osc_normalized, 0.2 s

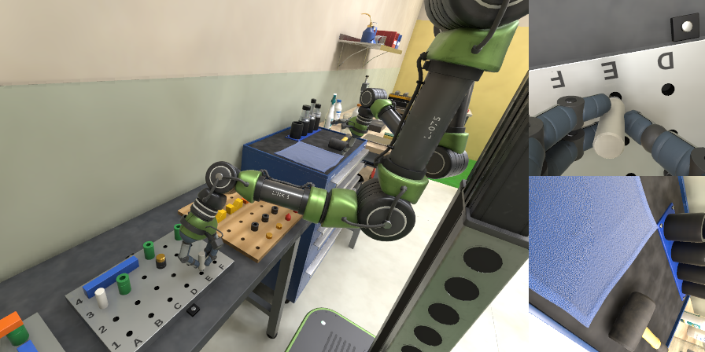R 382 -395 1094, 65 -37 -67, 58 -33 74, 126, tips 0 -75 146, 12 74 147, -12 74 147. L 434 399 924, -1 -3 -100, 26 96 -3, 7, tips 0 12 145, 12 -13 146, -12 -12 147. Base. Camera 80 728 1439, 45 -76 -47, -82 -56 11

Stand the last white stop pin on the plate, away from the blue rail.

[0.000, 0.000, 0.000, 0.000, 0.000, 0.000, -1.00, 0.000, 0.000, 0.000, 0.000, 0.000, 0.000, 0.000, 0.000, 0.000, -0.001, -0.001, -0.029, 0.000, 0.000, 0.000, 1.00, 0.000, 0.000, 0.000, 0.000, 0.000, 0.000, 0.000, 0.000, 0.000, 0.000, 0.000, 0.000]
